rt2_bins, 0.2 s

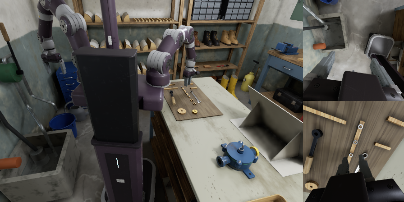R 490 -419 93, -1 -1 -100, 72 -70 0, 29. L 239 499 262, 0 0 -100, 0 -100 0, 94. Base. Camera -704 -206 716, 82 6 -56, 8 -100 2

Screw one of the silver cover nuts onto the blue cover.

0 143 135 113 128 128 130 177 128 128 128 128 128 128 0 128 128 128
